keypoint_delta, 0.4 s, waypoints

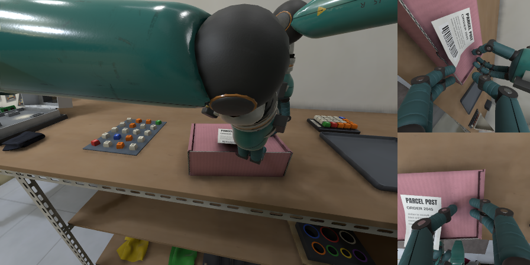R 176 184 368, 1 100 5, 100 -1 -1, 22, tips 0 -21 146, 12 18 147, -12 19 147. L 130 157 275, 44 63 64, 36 -78 52, 30, tips 0 24 146, 12 -23 147, -12 -23 147. Base. Head 0 28. Camera 275, 0 47 88, 100 0 0

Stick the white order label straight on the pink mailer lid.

R498507500497500500506500500t500496502i500500500m500499500 L498495509500502499500502497t500500500i500500499m500500500 B501500500
